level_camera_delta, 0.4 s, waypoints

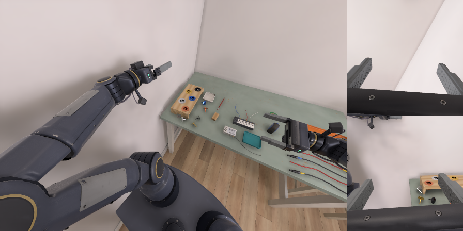R 374 394 257, -87 7 49, 48 -8 87, 110. L -65 250 465, 59 7 81, -77 37 53, 110. Camera 721, 0 78 62, 100 0 0

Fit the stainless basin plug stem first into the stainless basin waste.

L509518502500500500484
